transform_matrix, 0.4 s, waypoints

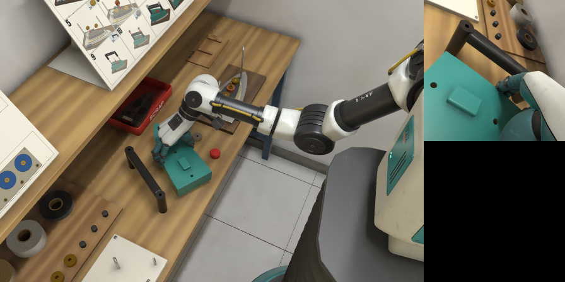R 541 -214 64, 0 0 -100, 66 75 0, 89, tips 14 -4 125, 24 102 125, 7 98 126, -9 40 59, -21 40 53. Base. Camera 248 431 1035, 17 -59 -79, -96 -29 1
matrix: -0.754 0.657 0.000 0.541 0.657 0.754 -0.001 -0.214 0.000 -0.001 -1.000 0.064; gripper: 0.089; thumb: 0.014 -0.004 0.125; index: 0.024 0.102 0.125; middle: 0.007 0.098 0.126; ring: -0.009 0.040 0.059; little: -0.021 0.040 0.053
base: 0.000 0.000 0.000

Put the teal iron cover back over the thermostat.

matrix: -0.724 0.689 -0.022 0.539 0.689 0.724 0.016 -0.228 0.027 -0.004 -1.000 0.078; gripper: 0.074; thumb: 0.016 0.029 0.126; index: 0.023 0.082 0.128; middle: 0.006 0.081 0.125; ring: -0.010 0.041 0.057; little: -0.021 0.041 0.052
